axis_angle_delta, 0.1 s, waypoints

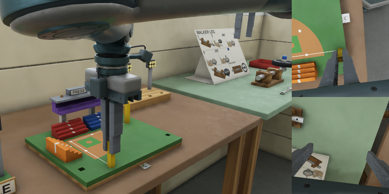R 472 -500 266, 0 0 -100, 0 100 0, 128. L 396 391 72, 0 0 -100, -100 9 0, 11. Base. Camera -19 803 367, 59 -75 -29, -78 -63 4

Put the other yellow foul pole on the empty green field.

right position: 0.5 0.8 0.0; rotation: -0.25 -0.97 -0.07 0.1; gripper: 8.8
left position: 0.0 0.0 0.0; rotation: 0.50 -0.14 -0.85 0.2; gripper: 2.1
base: 0.0 0.0 0.0
